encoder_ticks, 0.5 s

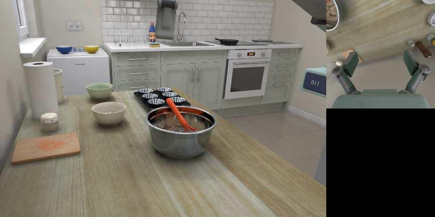R joints -15 106 206 222 -4 -104 -147, 883 212 400, 5 -6 -100, 32 95 -4, 96. Torso joints 666. Camera 1027 605 428, -33 -88 -35, -94 34 2
1873,3259,206,222,1998,860,370,96,666

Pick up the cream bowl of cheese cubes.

1919,3256,184,199,2014,929,532,96,666
